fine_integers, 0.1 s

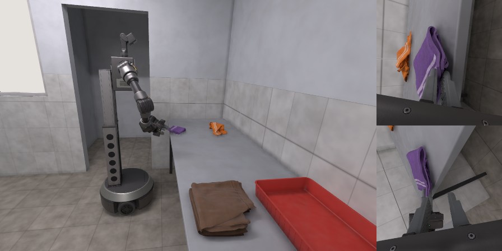R 370 -190 55, 59 66 -46, -31 -34 -89, 30. L 451 -34 28, 84 -36 -40, -37 16 -92, 9. Base. Camera 186 -1798 638, 25 92 -30, 97 -24 4
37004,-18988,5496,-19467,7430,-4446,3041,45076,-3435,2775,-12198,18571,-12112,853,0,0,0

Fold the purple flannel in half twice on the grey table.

36991,-18988,5501,-19465,7428,-4448,3041,44506,-3294,2230,-12194,18562,-12117,450,14,0,0
